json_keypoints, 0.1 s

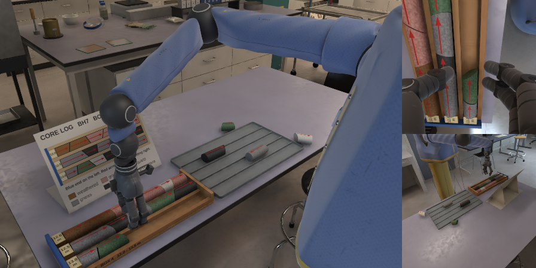R 669 80 113, 6 0 -100, -91 41 -5, 48, tips 0 -36 176, 15 34 178, -15 34 178. Base. Camera 101 650 857, 42 -75 -51, -87 -49 0
{"arm": {"points": [661.8, 80.8, 232.4, 699.5, 66.3, 114.4, 638.1, 94.2, 110.7], "thumb": [0.0, -36.2, 176.0], "index": [15.2, 33.8, 177.9], "middle": [-15.2, 34.0, 178.2]}, "base": [0.0, 0.0, 0.000]}

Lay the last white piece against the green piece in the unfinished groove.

{"arm": {"points": [639.7, 19.0, 232.3, 675.3, 1.4, 114.1, 616.0, 33.9, 110.8], "thumb": [0.0, -36.2, 177.0], "middle": [-15.2, 34.3, 178.2]}}
